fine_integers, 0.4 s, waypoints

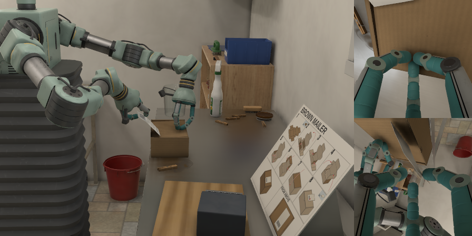R 423 -78 1048, 44 63 -64, -78 62 7, 23, tips 0 -18 147, 17 15 146, -15 9 147. L 569 -24 976, -18 -31 -93, -51 84 -19, 4, tips 0 9 145, 10 -6 146, -9 -4 145. Base. Camera 456 -1549 1487, 6 95 -30, 100 -6 2
42310,-7812,104806,-9779,21103,5515,2311,0,-1827,14659,1730,1517,14593,-1504,872,14655,56913,-2446,97559,7232,-27708,3792,427,0,900,14538,1041,-575,14643,-874,-375,14530,0,0,0

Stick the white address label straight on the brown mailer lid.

41203,-9472,107044,-9806,21146,5544,2200,0,-1805,14638,1389,1396,14692,-1531,897,14669,56724,-2138,95987,7250,-27652,3662,2874,0,2800,15241,1151,-650,14701,-2425,-1027,15134,0,0,0
